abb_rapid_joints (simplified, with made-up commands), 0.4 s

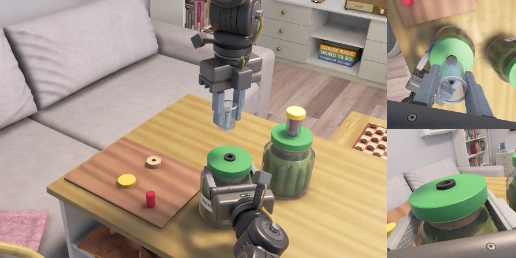R joints 52 12 -95 63 21 19 -118, 629 92 870, 42 91 1, 91 -42 0, 83. L joints 105 4 -117 63 -73 26 -125, 629 111 992, 0 0 -100, 100 -8 0, 33. Torso joints 745. Camera 132 -455 1429, 50 68 -53, 81 -58 2
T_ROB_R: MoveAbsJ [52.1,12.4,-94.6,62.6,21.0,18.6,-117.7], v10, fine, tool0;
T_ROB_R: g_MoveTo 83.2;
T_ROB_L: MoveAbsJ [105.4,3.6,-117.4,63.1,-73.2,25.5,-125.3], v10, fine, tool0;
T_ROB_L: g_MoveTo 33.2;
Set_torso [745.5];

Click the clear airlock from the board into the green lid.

T_ROB_R: MoveAbsJ [52.0,12.4,-94.7,62.3,20.9,18.8,-117.7], v10, fine, tool0;
T_ROB_R: g_MoveTo 73.3;
T_ROB_L: MoveAbsJ [101.4,0.6,-118.9,58.9,-70.6,24.4,-125.2], v150, fine, tool0;
T_ROB_L: g_MoveTo 24.4;
